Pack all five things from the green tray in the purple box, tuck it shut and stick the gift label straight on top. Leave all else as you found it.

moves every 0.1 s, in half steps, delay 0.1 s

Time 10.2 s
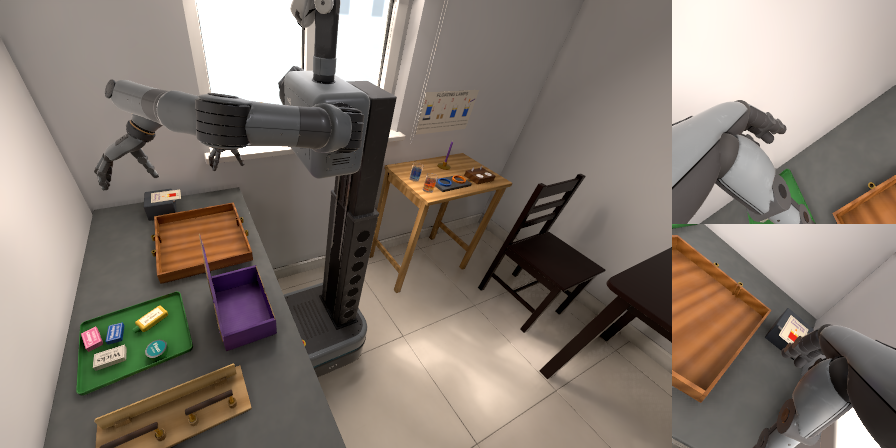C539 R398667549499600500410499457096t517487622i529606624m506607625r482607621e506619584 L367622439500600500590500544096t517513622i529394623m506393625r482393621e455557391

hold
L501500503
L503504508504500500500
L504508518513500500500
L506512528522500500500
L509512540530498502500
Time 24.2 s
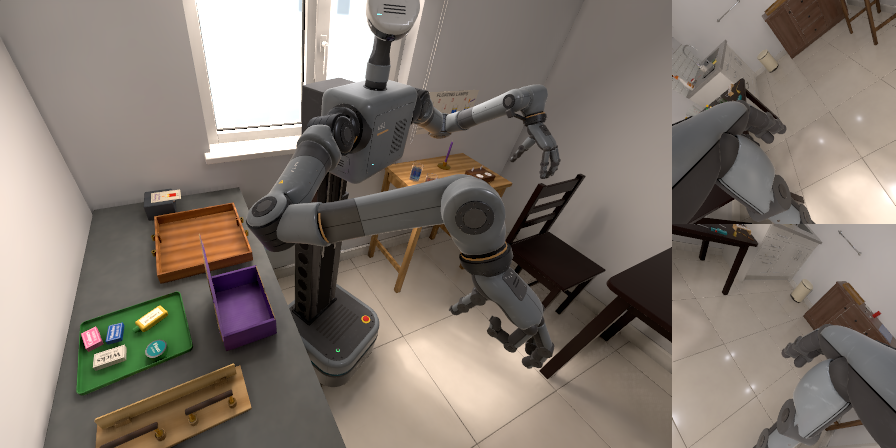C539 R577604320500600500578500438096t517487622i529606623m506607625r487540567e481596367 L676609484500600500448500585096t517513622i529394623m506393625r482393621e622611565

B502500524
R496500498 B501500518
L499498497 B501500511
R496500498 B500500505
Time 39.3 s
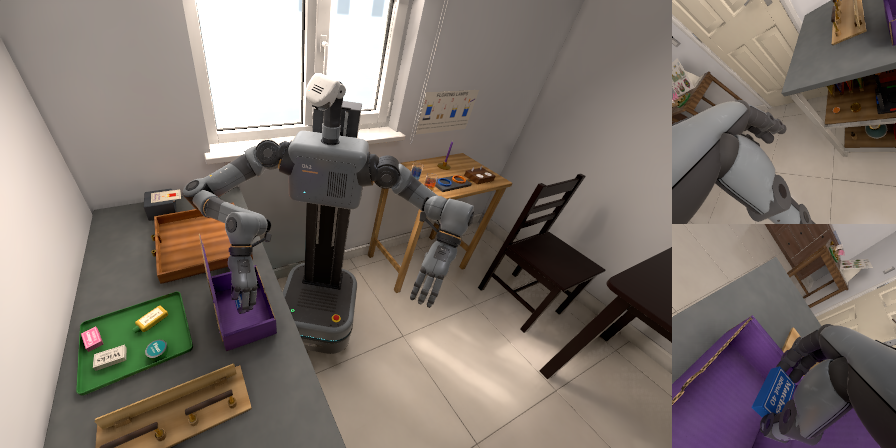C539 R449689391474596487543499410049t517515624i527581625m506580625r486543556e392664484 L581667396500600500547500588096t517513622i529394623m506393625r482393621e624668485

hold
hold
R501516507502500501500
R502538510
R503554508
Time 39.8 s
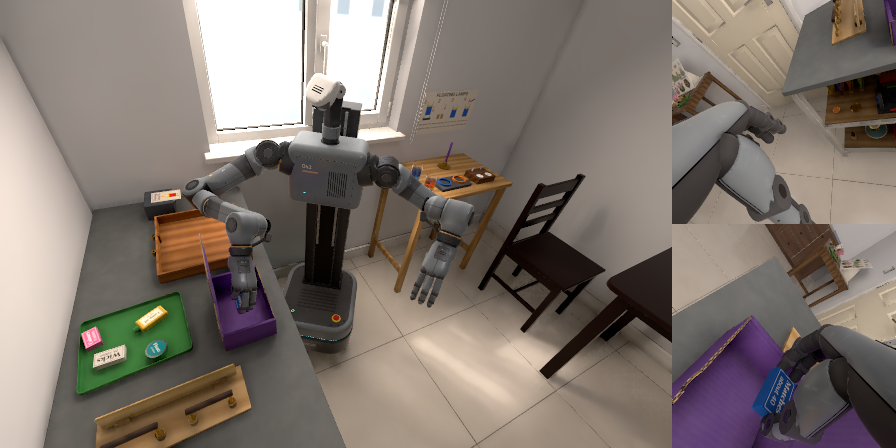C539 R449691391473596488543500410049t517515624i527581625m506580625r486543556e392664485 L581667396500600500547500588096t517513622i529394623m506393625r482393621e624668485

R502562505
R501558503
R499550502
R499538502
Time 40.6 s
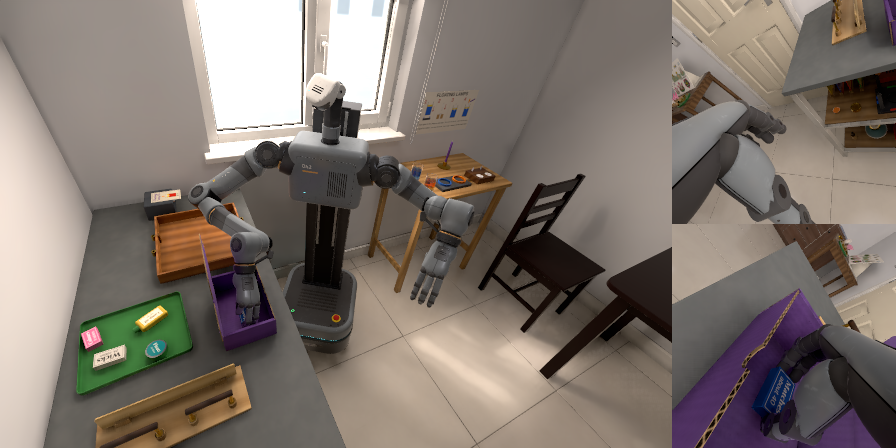C539 R450709392473596488543500410049t517515624i527581625m506580625r486543556e394671489 L581667396500600500547500588096t517513622i529394623m506393625r482393621e624668485

R500504500t501499500i500501500m500501500
Rt501499500i500501500m500501500
Rt501498500i500502500m500502500
Rt501498500i500503500m500502500
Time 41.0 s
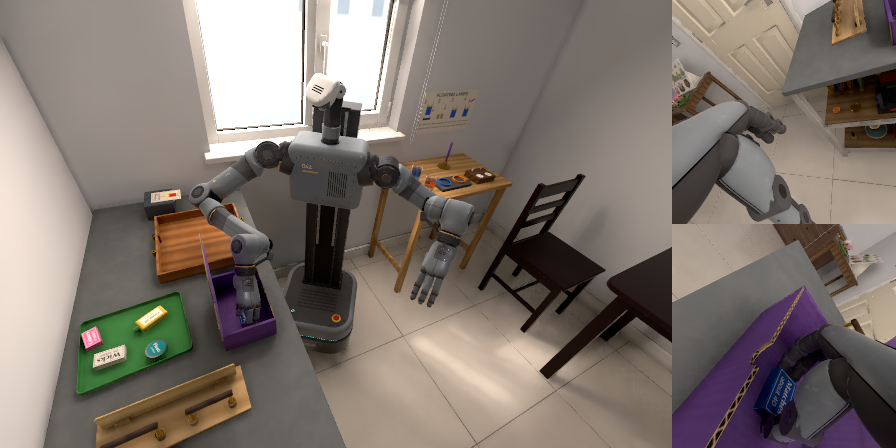C539 R450711392474596487543500410053t517512624i527581625m506582625r486543556e394671489 L581667396500600500547500588096t517513622i529394623m506393625r482393621e624668485

Rt501494500i501507500m500505500r500499502
Rt500495500i501508500r500499505 L500500500
Ri501508500r500498506
Ri501506500r500498506
Rr500499505
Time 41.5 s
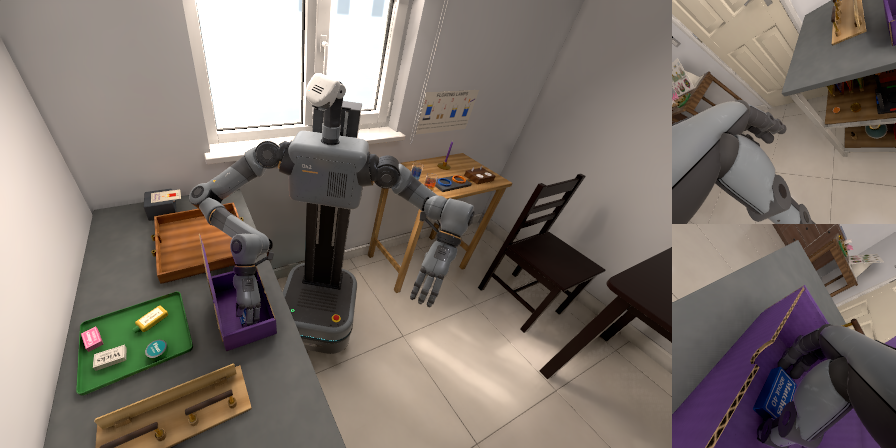C539 R450711392474596487543500410064t517507624i527588625m506587625r487541562e394672489 L581667396500600500547500588096t517513622i529394623m506393625r482393621e624668485

hold
Rr500500502
hold
Ri500501500r500500501
R500498500
R500476500
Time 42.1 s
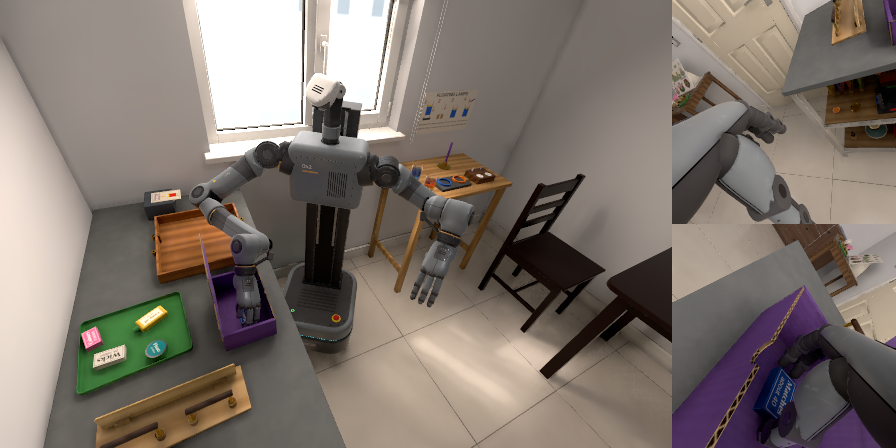C539 R450711392474596487543500410065t517507624i527589625m506587625r487540566e394672489 L581667396500600500547500588096t517513622i529394623m506393625r482393621e624668485

R499450497i500499500
R501422498i500497500
R502404501t500497500i500500499m500503500
R501396503i500501500
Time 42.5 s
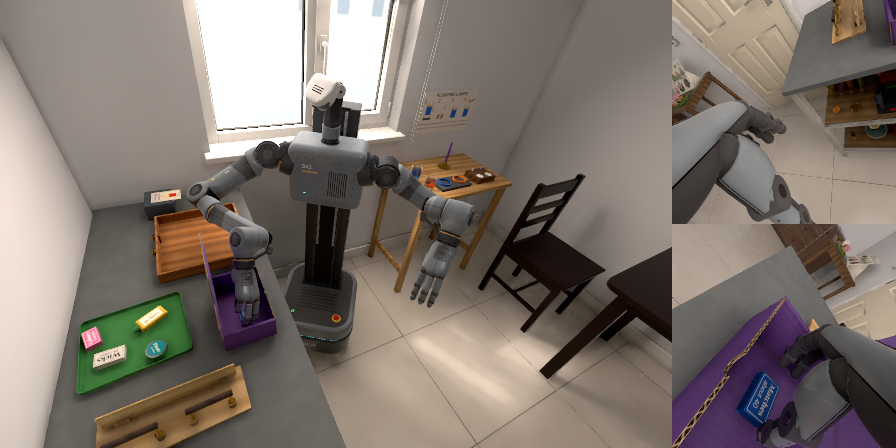C539 R450701392473596487543500410065t517507624i527589625m506587625r487540567e393668487 L581667396500600500547500588096t517513622i529394623m506393625r482393621e624668485

R500396504502500496500
R501396507504498493500
R500396509505496491500
R498396508505496491500
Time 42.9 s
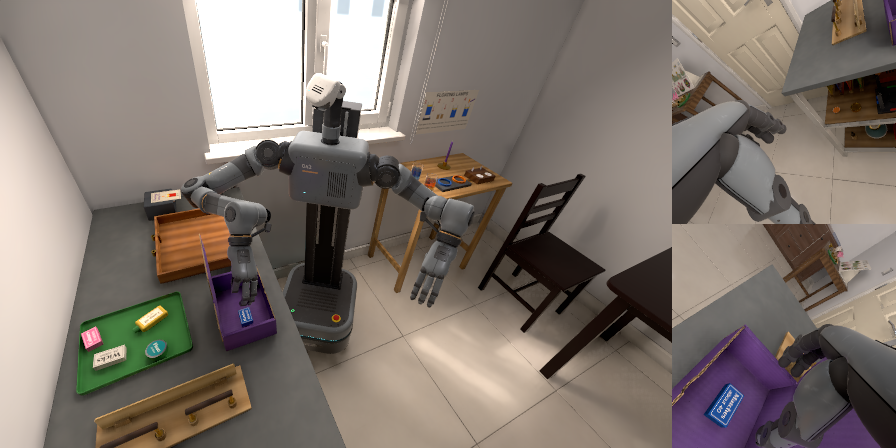C539 R450678393476596488544500410069t517504624i528590625m506590625r487540567e391660483 L581667396500600500547500588096t517513622i529394623m506393625r482393621e624668485

R494396504505496491500
R487396498504498493500e497452479
R481400493502498492500
R470404485502498492500
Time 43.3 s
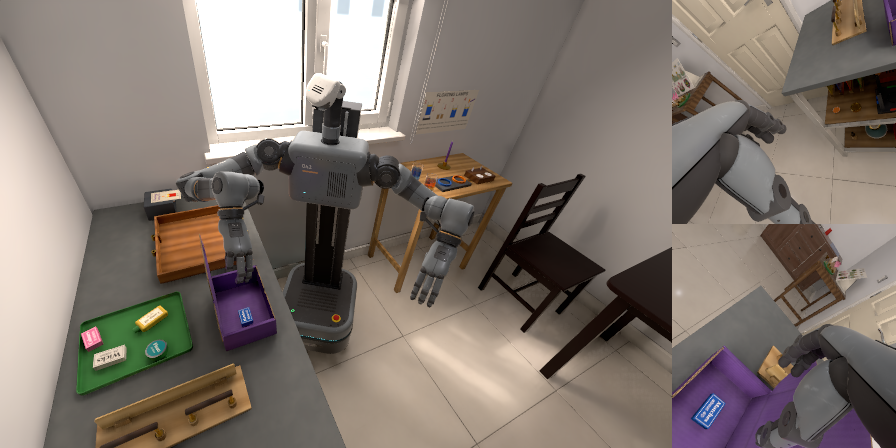C539 R449656395482598490546500411069t517504624i528590625m506590625r487540567e390651478 L581667396500600500547500588096t517513622i529394623m506393625r482393621e624668485

R457412474502498492500
R440430463501500494500
R426452456502500496500
R416484453500500496500
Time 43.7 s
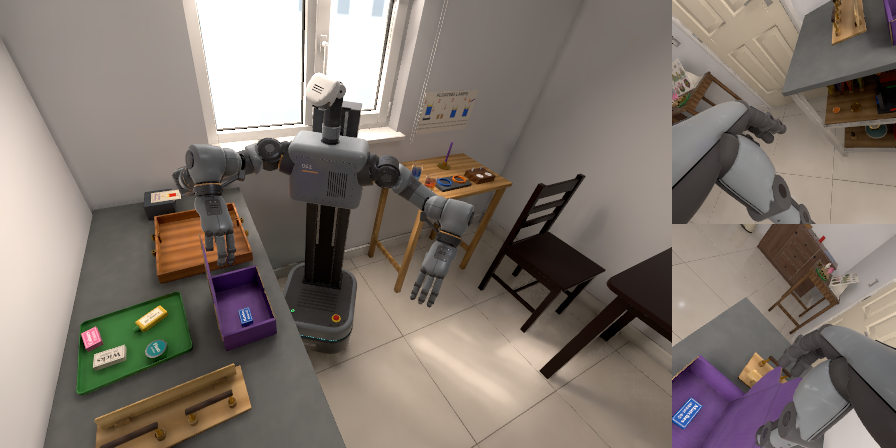C539 R440637389488599491547498412069t517504624i528590625m506590625r487540567e391643474 L581667396500600500547500588096t517513622i529394623m506393625r482393621e624668485

R412512453500500496500
R416540457500502496500
R422556463
R430568469501502498500
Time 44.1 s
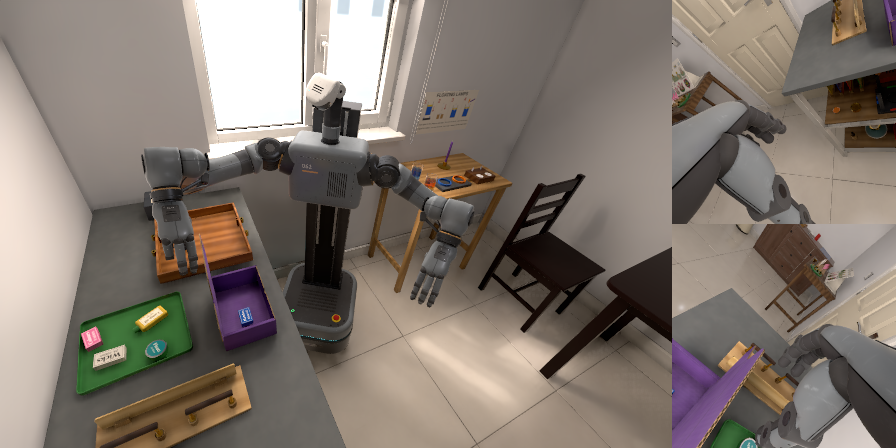C539 R422638379492599492547497412069t517504624i528590625m506590625r487540567e391642474 L581667396500600500547500588096t517513622i529394623m506393625r482393621e624668485

R438576473501502498500
R446584475502502496500
R451588477
R456592480502500496500
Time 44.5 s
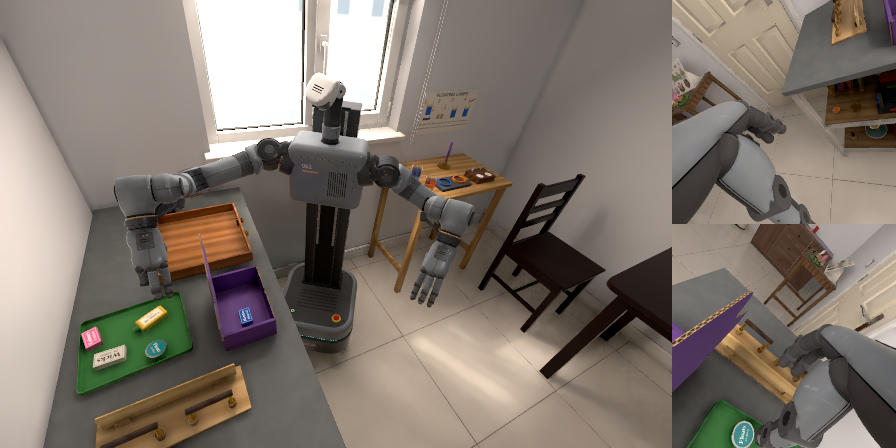C539 R408655373494600494546497411069t517504624i528590625m506590625r487540567e391648476 L581667396500600500547500588096t517513622i529394623m506393625r482393621e624668485

R461594480504500497500
R465596480504502497500
R469594482504502497500
R472590484504500497500
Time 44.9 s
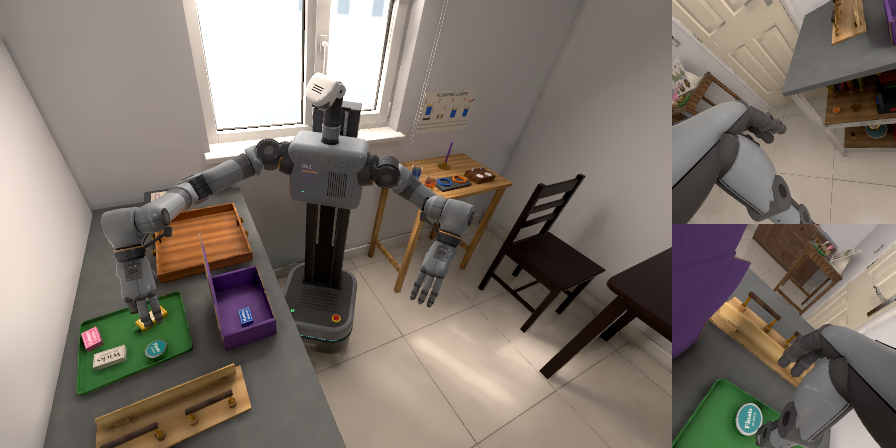C539 R399675368497600496546498411069t517504624i528590625m506590625r487540567e393654475 L581667396500600500547500588096t517513622i529394623m506393625r482393621e624668485

R478582486504500497500
R483562489504502497500
R488542492
R496520496500500500500
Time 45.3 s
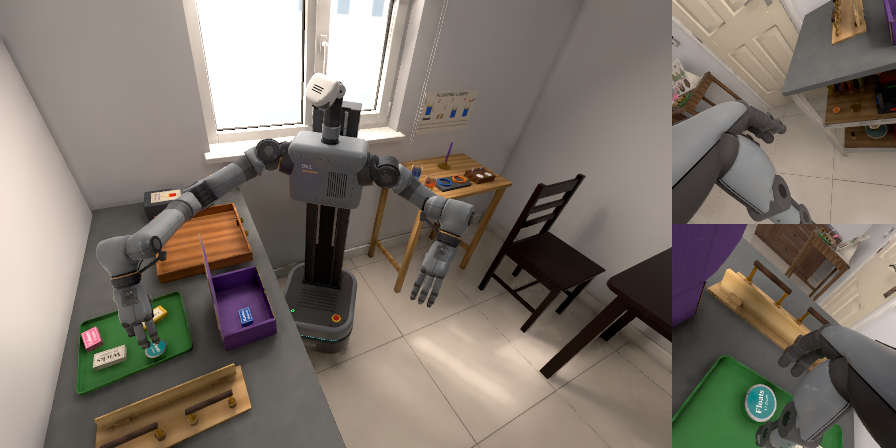C539 R394693365500600500545500411069t517504624i528590625m506590625r487540567e397658472 L581667396500600500547500588096t517513622i529394623m506393625r482393621e624668485

hold
hold
hold
hold
R499516502500502500500
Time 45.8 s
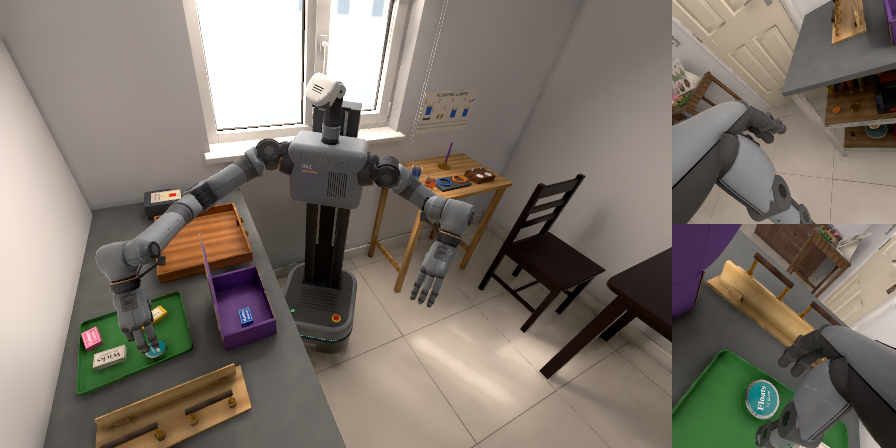C539 R394695365500600500545500411069t517504624i528590625m506590625r487540567e398659472 L581667396500600500547500588096t517513622i529394623m506393625r482393621e624668485

R498534504
R498540504500504500500
R499534502
R501528503
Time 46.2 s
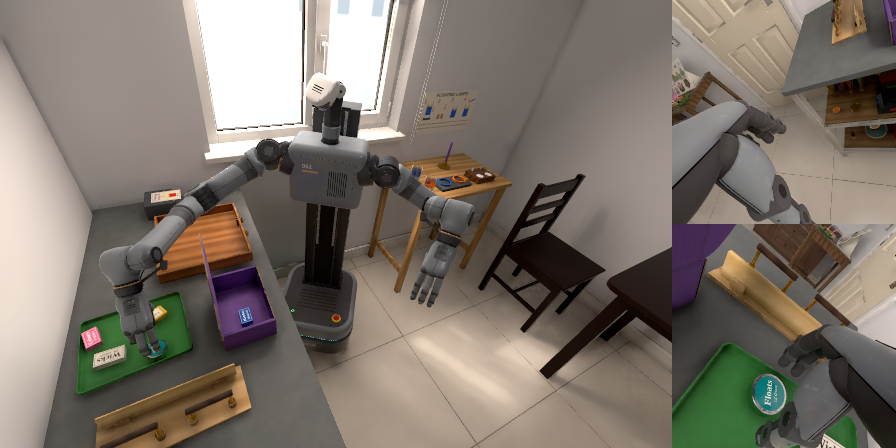C539 R393701365500600500543500410069t517504624i528590625m506590625r487540567e398661473 L581667396500600500547500588096t517513622i529394623m506393625r482393621e624668485

R500520500
R500512500
hold
hold
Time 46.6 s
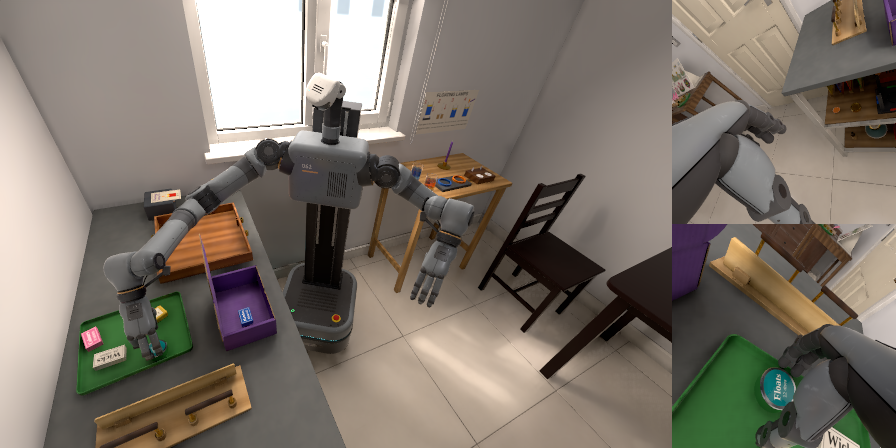C539 R393706365500600500543500410069t517504624i528590625m506590625r487540567e399663473 L581667396500600500547500588096t517513622i529394623m506393625r482393621e624668485

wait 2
R500500500
R500502500
hold
R498504504
R495504511
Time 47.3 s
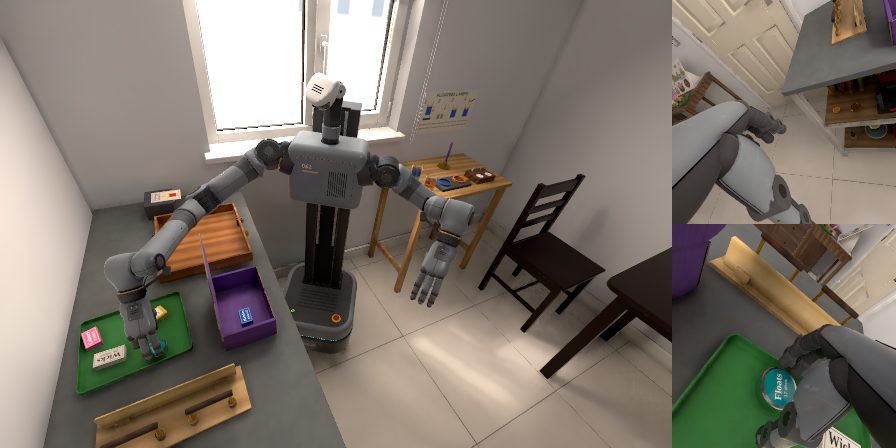C539 R393706365500600500543500410069t517504624i528590625m506590625r487540567e399663473 L581667396500600500547500588096t517513622i529394623m506393625r482393621e624668485

R493502514
R492502516
R492504516501500498500
R494504517
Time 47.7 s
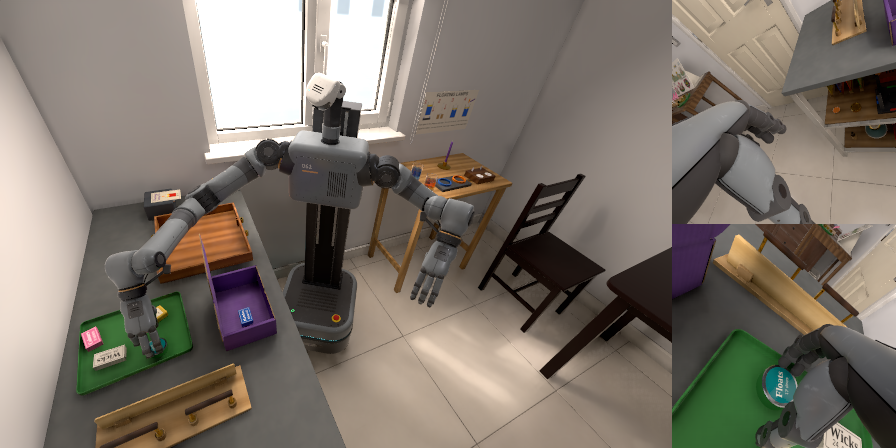C539 R392707368499600500543500410070t517504624i528590625m506591625r487540567e397664476 L581667396500600500547500588096t517513622i529394623m506393625r482393621e624668485

R493504519
R491504518m500496500
R493504514
hold
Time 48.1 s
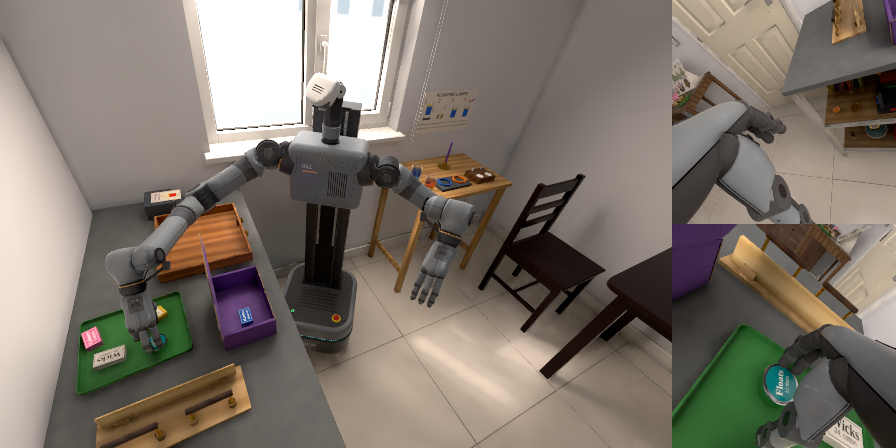C539 R391707371500600499543499410071t517504624i528590625m506593625r487540567e395664479 L581667396500600500547500588096t517513622i529394623m506393625r482393621e624668485

Rm500495500
hold
hold
R503484495
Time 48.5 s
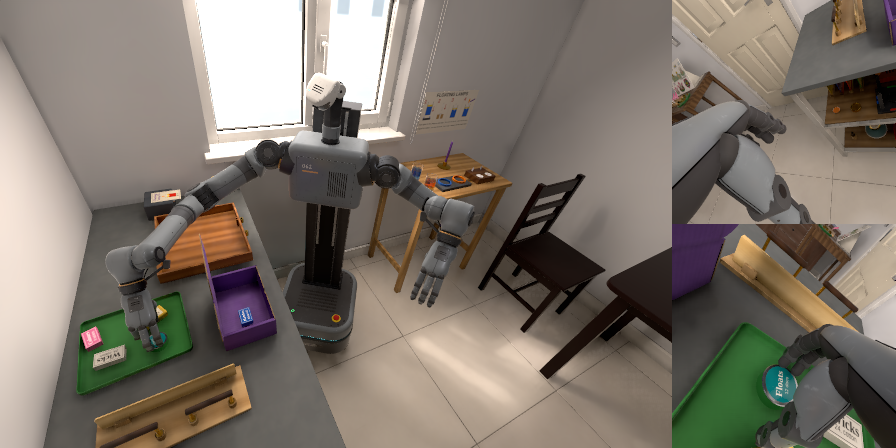C539 R390707372500600500543499410070t517504624i528590625m506591625r487540567e395665480 L581667396500600500547500588096t517513622i529394623m506393625r482393621e624668485

R504470488503500504500m500495499
R505466485501500503500m500500499
R508472484500502500500m500502500
R505484489m500503501
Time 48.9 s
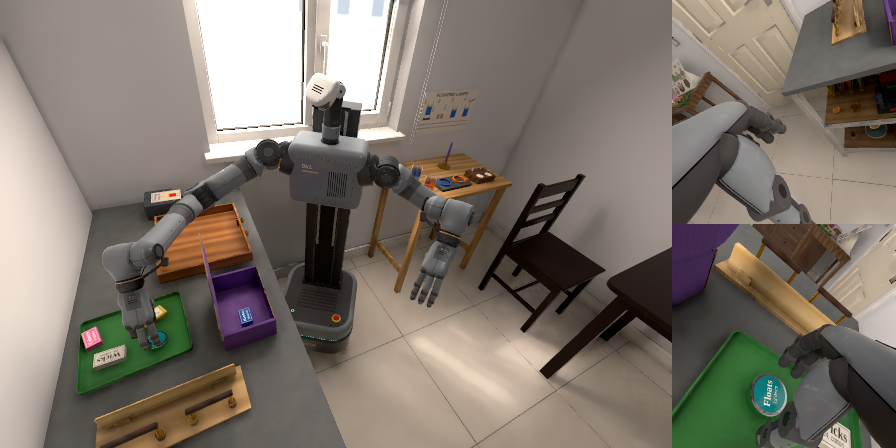C539 R391701370499600500543501410068t517504624i528590625m506587624r487540567e395662478 L581667396500600500547500588096t517513622i529394623m506393625r482393621e624668485

hold
hold
hold
R504512502
R505526503499498497500
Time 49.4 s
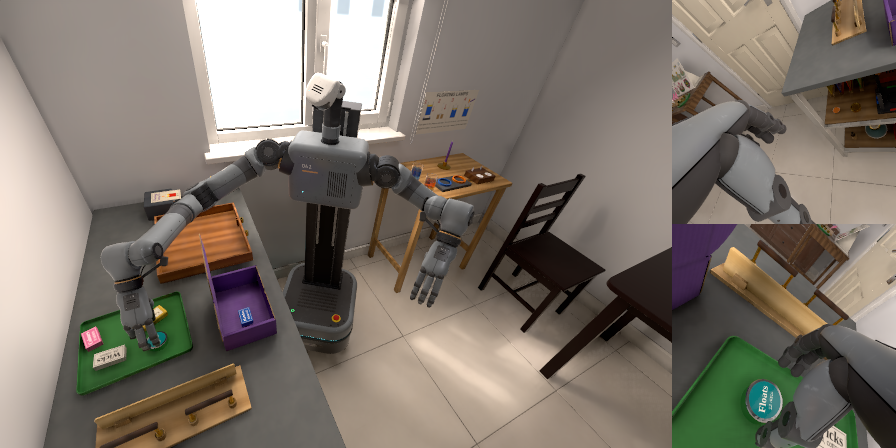C539 R391700369500600500542501409069t517504624i528590625m506590625r487540567e395662476 L581667396500600500547500588096t517513622i529394623m506393625r482393621e624668485

R504534502
R500532500
R499526502
R501522503
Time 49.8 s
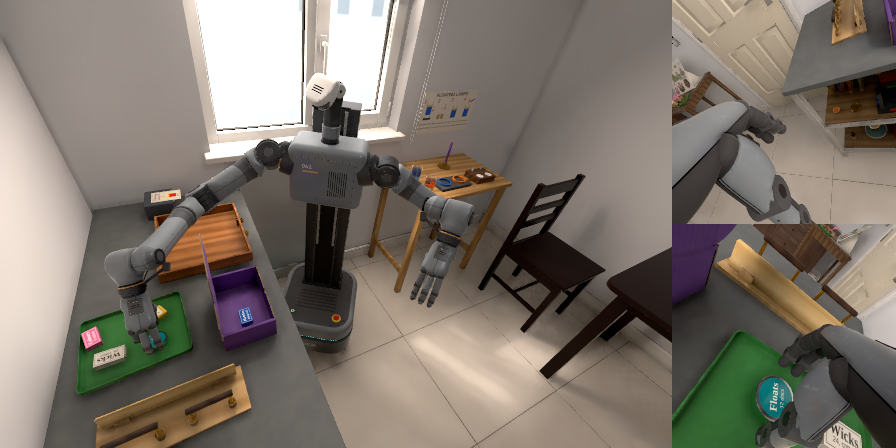C539 R392706369501600500543500410069t517504624i528590625m506590625r487540567e397664477 L581667396500600500547500588096t517513622i529394623m506393625r482393621e624668485

R502514501
hold
hold
Rt500502500i500497500m500497500
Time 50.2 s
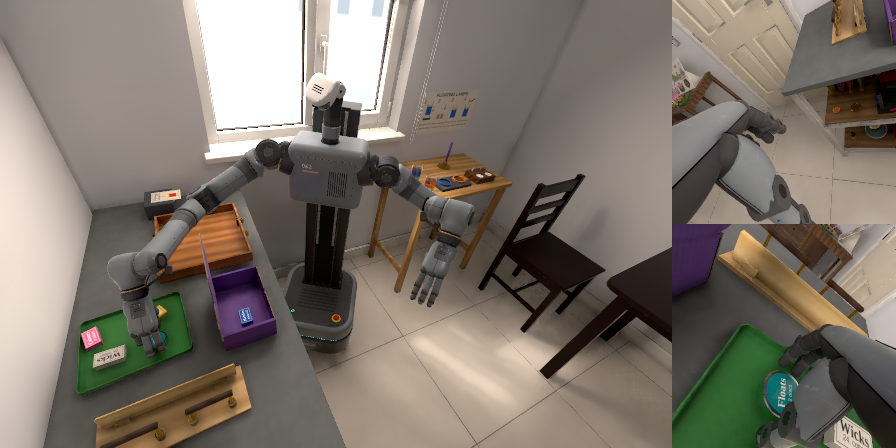C539 R392710369501600500543500410069t517504624i528590625m506590625r487540567e397665477 L581667396500600500547500588096t517513622i529394623m506393625r482393621e624668485

Rt500507500i499492500m500492500
Rt500511500i499488500m500488500
Rt500511500i499488500m500488500
Rt500510500i500495500m500495500
Rt500497500m500500499
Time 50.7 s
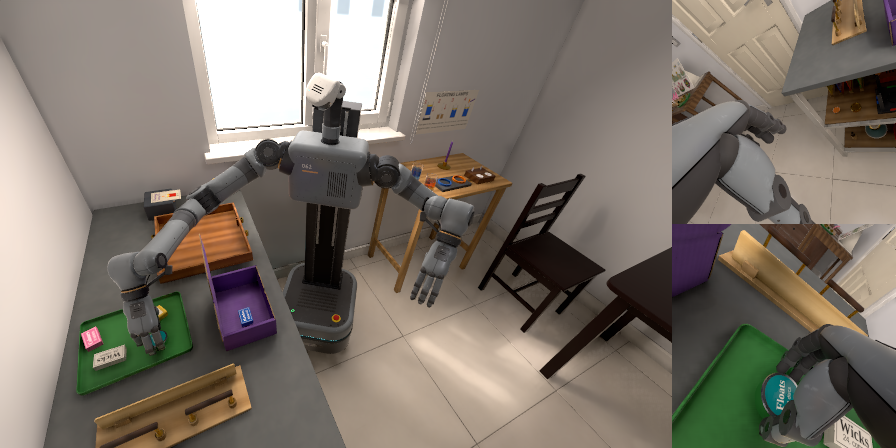C539 R392710369501600500543500410049t517513624i526579625m506579625r487540567e397665477 L581667396500600500547500588096t517513622i529394623m506393625r482393621e624668485

Rt500502500i500499500m500498499
Rt500506499i500496500m500495499r500500497
R500498500t500509499m500495499
R500484500t500510499i500495499m500494499r500500497
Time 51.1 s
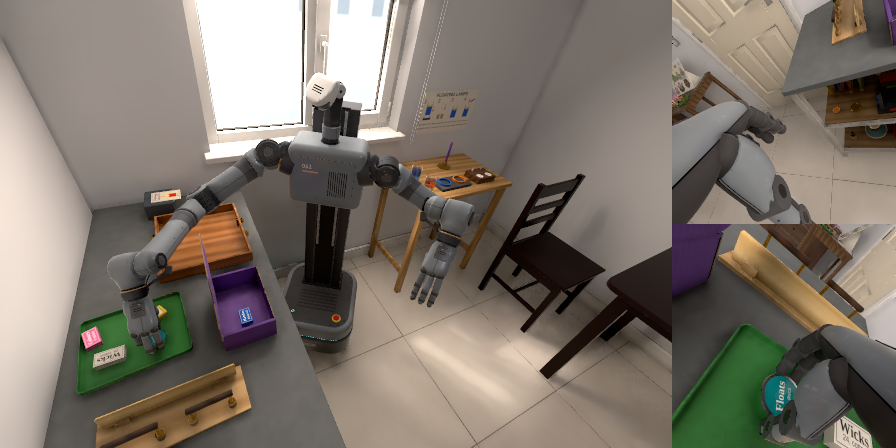C539 R392710369501600500543500410049t517512624i526577625m506578624r487540566e397665477 L581667396500600500547500588096t517513622i529394623m506393625r482393621e624668485

R498466499i500494499m500493499r500500497
R498454499t501510499r500500497
R500452500m500494499r500500497
R500460500
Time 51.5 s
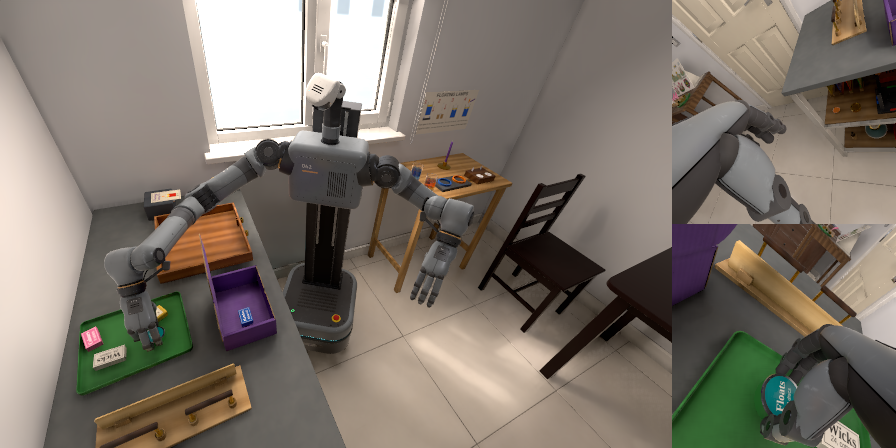C539 R392702369501600500543500410047t517513624i526576625m506577625r487540561e396662477 L581667396500600500547500588096t517513622i529394623m506393625r482393621e624668485

R500470500t501510499r500500497
R500486500
R500494500
Rr500501499
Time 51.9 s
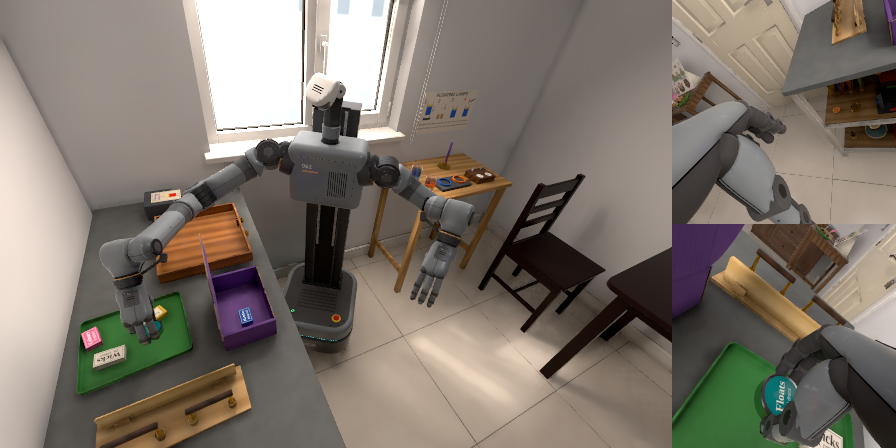C539 R392697369501600500543500410047t517513624i526576625m506577625r487540558e395661477 L581667396500600500547500588096t517513622i529394623m506393625r482393621e624668485

hold
R500496500
R504476502501504503500r500501499
R508450502501510503500
R514422503500514504500
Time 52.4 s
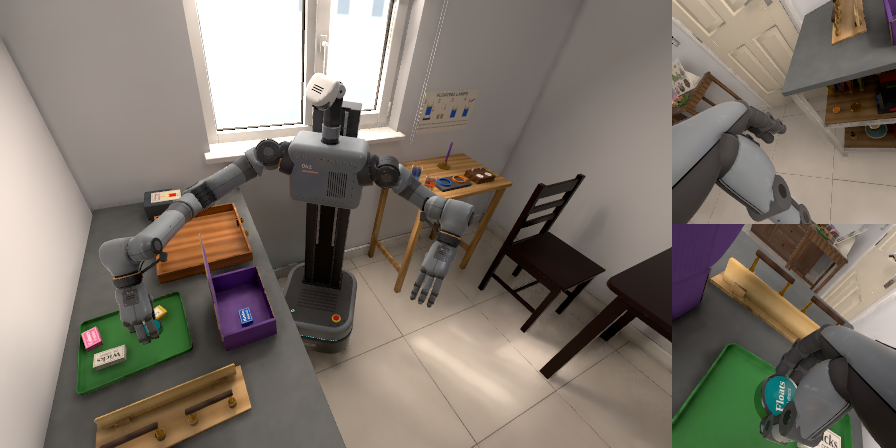C539 R392695369500600500542500409047t517513624i526576625m506577625r487541557e395661477 L581667396500600500547500588096t517513622i529394623m506393625r482393621e624668485

R520404505500516504500
R523400507502516505500
R525400508502516505500
R529402508502514505500e494460490
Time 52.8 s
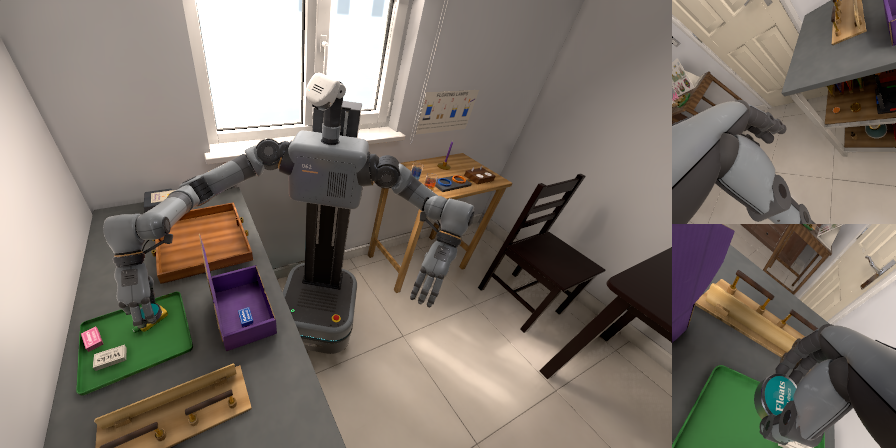C539 R397673371496600501530502405047t517513624i526576625m506577625r487542557e392653477 L581667396500600500547500588096t517513622i529394623m506393625r482393621e624668485

R535402511503512504500
R542404515504510506500
R550408516502508505500
R557416520502506505500
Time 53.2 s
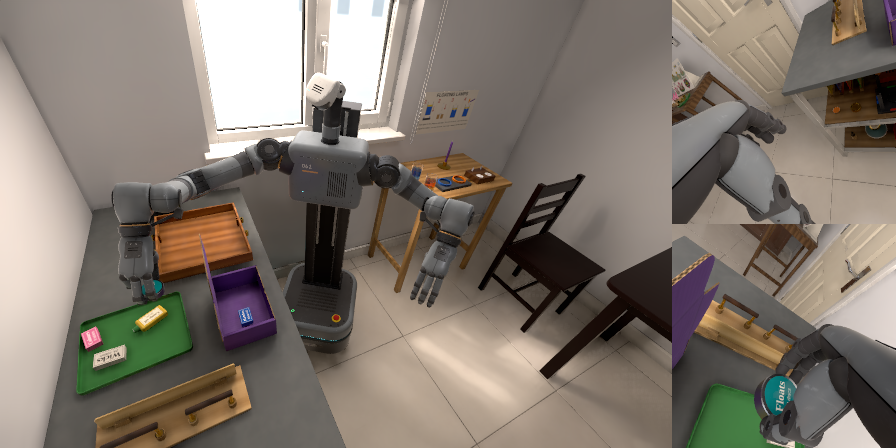C539 R404655373493600503522504402047t517513624i526576625m506577625r487542557e392647474 L581667396500600500547500588096t517513622i529394623m506393625r482393621e624668485

R564424524502504505500
R573436528502502505500
R582448533502502505500
R588464538503502504500
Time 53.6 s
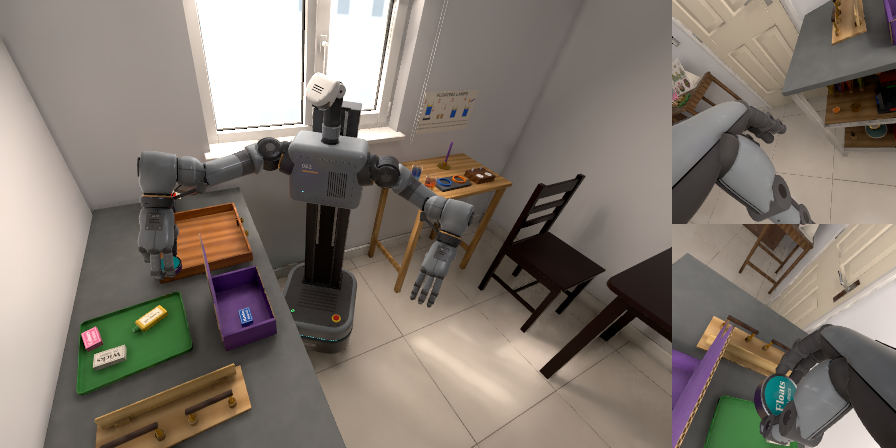C539 R417638378489599504518506402047t517513624i526576625m506577625r487542557e394641470 L581667396500600500547500588096t517513622i529394623m506393625r482393621e624668485

R591482542503502504500
R589502545501504503500e502490496
R585522550500506500500e490490511
R568548552500508500500e486508518
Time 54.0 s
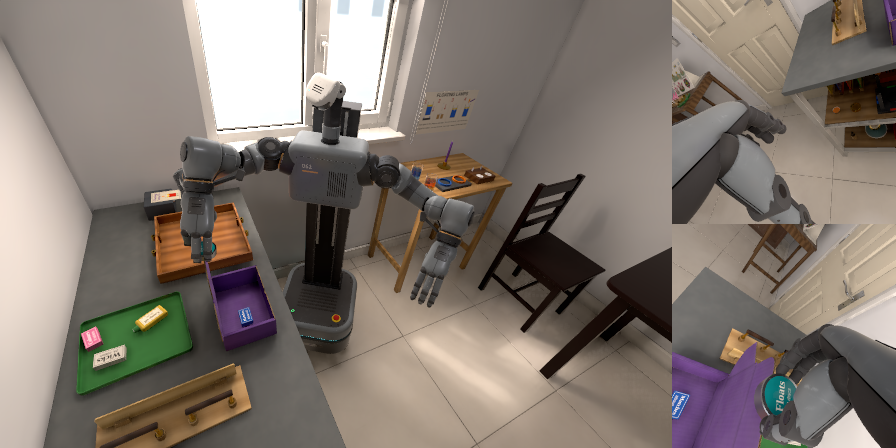C539 R437634387486599505515507401047t517513624i526576625m506577625r487542557e396638467 L581667396500600500547500588096t517513622i529394623m506393625r482393621e624668485

R552570551499512497500
R531584545497514496500
R513592540497518496500
R498596535498520495500
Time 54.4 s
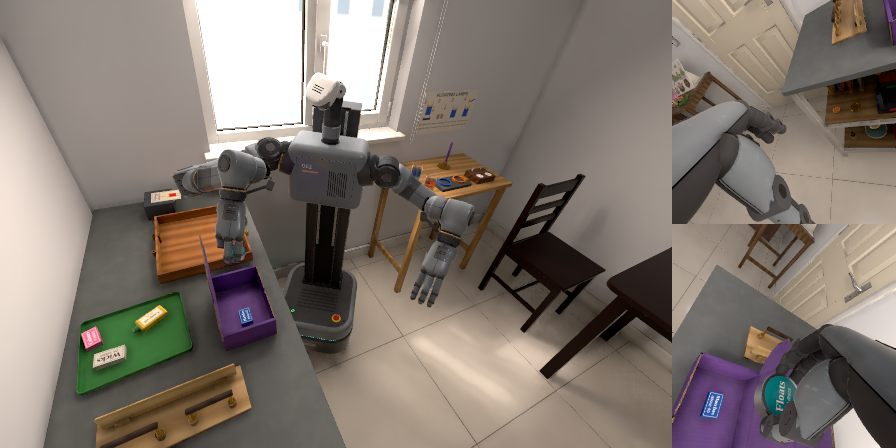C539 R449648398487599504507505400047t517513624i526576625m506577625r487542557e393644472 L581667396500600500547500588096t517513622i529394623m506393625r482393621e624668485

R487600529496524494500
R480598526496526491500
R477598524496528491500
R474592520495530493500e493548555
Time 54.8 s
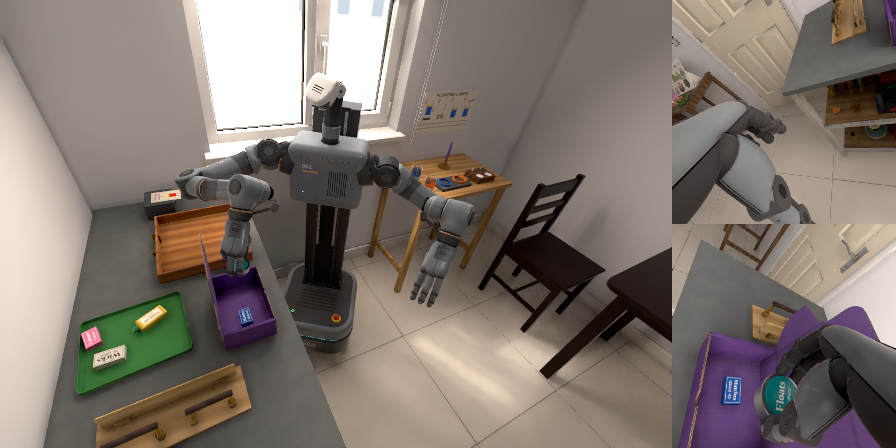C539 R447669405493600503489502401047t517513624i526576625m506577625r487542557e388653484 L581667396500600500547500588096t517513622i529394623m506393625r482393621e624668485

R473584518495528493500e497544550
R478562511496522494500
R485542508499514497500
R491522504500508500500
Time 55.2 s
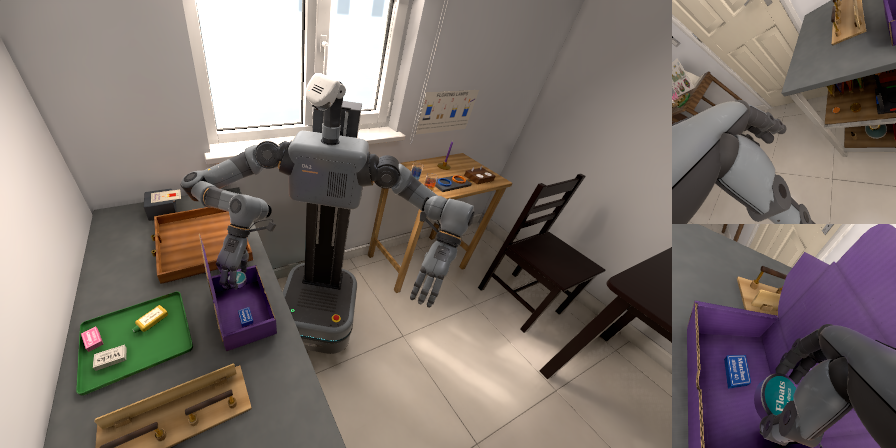C539 R442687408499600500470500405047t517513624i526576625m506577625r487542557e387662494 L581667396500600500547500588096t517513622i529394623m506393625r482393621e624668485

hold
R500500500500500500500
hold
R500502500
R504518497498500499500
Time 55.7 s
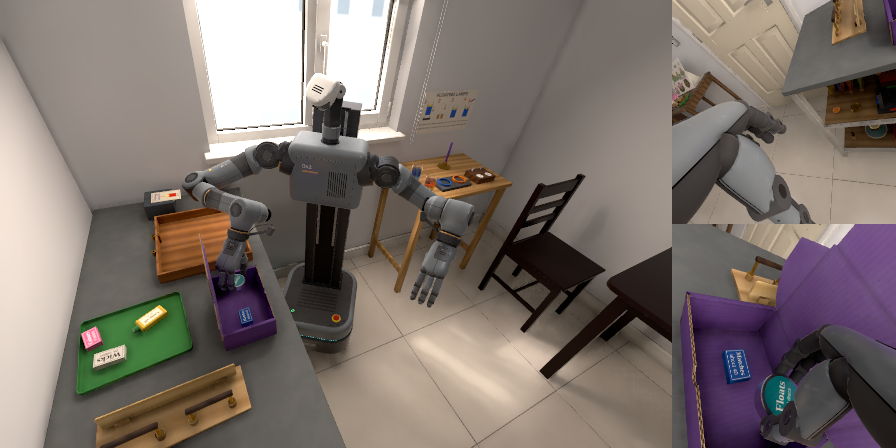C539 R441689409499600500467500406047t517513624i526576625m506577625r487542557e387663496 L581667396500600500547500588096t517513622i529394623m506393625r482393621e624668485

R504536496499500497500
R504552497
R501560498
R500558500
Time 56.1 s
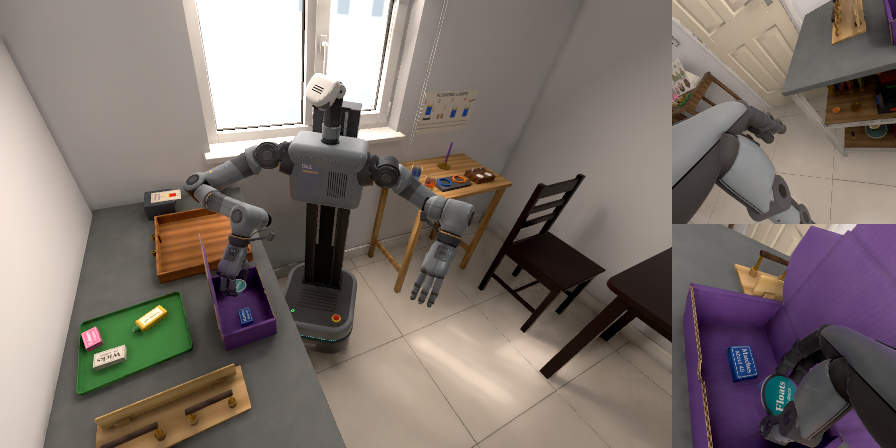C539 R441697408500600500467500406047t517513624i526576625m506577625r487542557e387666497 L581667396500600500547500588096t517513622i529394623m506393625r482393621e624668485

R502548501
R502536501
R502528501
R500522500
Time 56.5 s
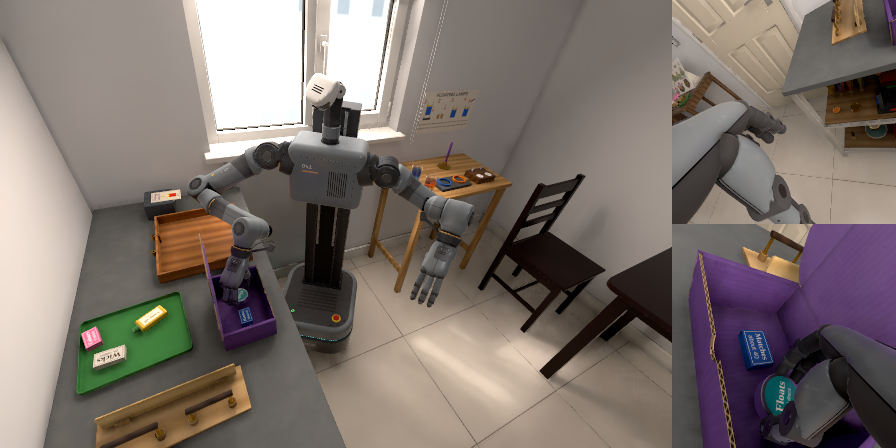C539 R442707408500600500467500406047t517513624i526576625m506577625r487542557e389669499 L581667396500600500547500588096t517513622i529394623m506393625r482393621e624668485

R497518501t500507500i500497500m500496500r500501500
R499510502t500502500i500499500m500499500
R499508502500502500500t500499500i500501500m500501500r500499500
R500506500t500499500i500501500m500501500r500499500
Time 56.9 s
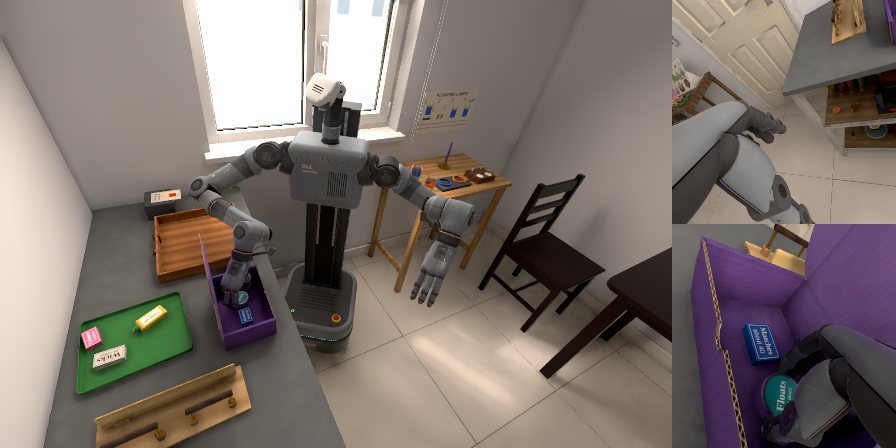C539 R442711408500600499467500406048t517512624i526577625m506578625r486543557e389671500 L581667396500600500547500588096t517513622i529394623m506393625r482393621e624668485

Rt500498500i500502500m500502500
R500498500t500498500i500503500m500503500
Rt500495500i501507500m500507500r500500502
Ri501507500m500507500r500499505
